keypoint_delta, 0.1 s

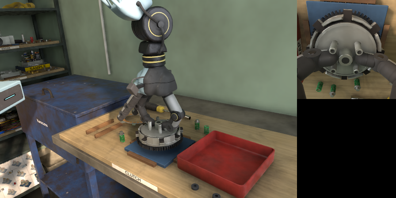R 7 287 591, 0 100 0, -75 0 66, 27, tips 0 -26 158, 30 125 157, 0 24 160, -30 122 160. Camera 371, -2 32 95, 100 7 0

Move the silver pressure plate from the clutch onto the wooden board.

R500500500490500509510500491t500506500i500499500m500493500r500503497
